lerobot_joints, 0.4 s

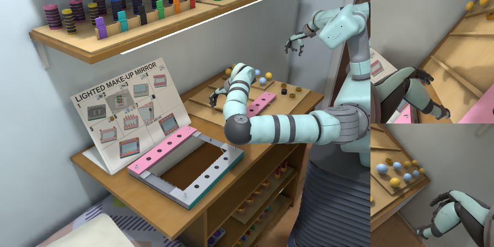R joints 62 136 -45 123 120 -48 41, 467 -426 138, 0 1 -100, 100 -9 0, 34, tips 15 6 105, 18 73 105, 4 32 88. L joints 95 63 -58 115 92 -99 94, 586 125 75, 1 2 -100, -99 16 0, 69, tips 13 2 105, 18 -80 105, 3 -80 105. Torso joints 95. Base. Camera 83 1130 754, 47 -68 -56, -84 -54 -5
{"right_j1.pos": 62.4, "right_j2.pos": 136.1, "right_j3.pos": -45.1, "right_j4.pos": 123.4, "right_j5.pos": 120.2, "right_j6.pos": -48.2, "right_j7.pos": 40.8, "right_grip.pos": 42, "right_thumb_x.pos": 14.9, "right_thumb_y.pos": 5.9, "right_thumb_z.pos": 104.5, "right_index_x.pos": 17.6, "right_index_y.pos": 73.0, "right_index_z.pos": 105.3, "right_middle_x.pos": 4.4, "right_middle_y.pos": 31.7, "right_middle_z.pos": 88.4, "left_j1.pos": 95.3, "left_j2.pos": 63.1, "left_j3.pos": -58.1, "left_j4.pos": 114.8, "left_j5.pos": 91.5, "left_j6.pos": -98.9, "left_j7.pos": 94.2, "left_grip.pos": 86, "left_thumb_x.pos": 12.8, "left_thumb_y.pos": 1.9, "left_thumb_z.pos": 104.5, "left_index_x.pos": 17.8, "left_index_y.pos": -79.6, "left_index_z.pos": 105.3, "left_middle_x.pos": 3.4, "left_middle_y.pos": -80.1, "left_middle_z.pos": 105.4, "t1.pos": 95.5, "forward.pos": 0.0, "left.pos": 0.0, "turn_left.pos": 0.0}

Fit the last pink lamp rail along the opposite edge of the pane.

{"right_j1.pos": 62.4, "right_j2.pos": 136.1, "right_j3.pos": -45.2, "right_j4.pos": 123.4, "right_j5.pos": 120.2, "right_j6.pos": -48.1, "right_j7.pos": 40.8, "right_grip.pos": 42, "right_thumb_x.pos": 15.0, "right_thumb_y.pos": 6.0, "right_thumb_z.pos": 104.5, "right_index_x.pos": 17.4, "right_index_y.pos": 72.2, "right_index_z.pos": 105.4, "right_middle_x.pos": 4.6, "right_middle_y.pos": 31.4, "right_middle_z.pos": 88.5, "left_j1.pos": 108.3, "left_j2.pos": 48.9, "left_j3.pos": -68.3, "left_j4.pos": 120.8, "left_j5.pos": 98.6, "left_j6.pos": -112.1, "left_j7.pos": 124.7, "left_grip.pos": 86, "left_thumb_x.pos": 12.9, "left_thumb_y.pos": 1.9, "left_thumb_z.pos": 104.5, "left_index_x.pos": 17.8, "left_index_y.pos": -79.6, "left_index_z.pos": 105.3, "left_middle_x.pos": 3.4, "left_middle_y.pos": -80.6, "left_middle_z.pos": 105.4, "t1.pos": 95.5, "forward.pos": 0.0, "left.pos": 0.2, "turn_left.pos": 0.0}
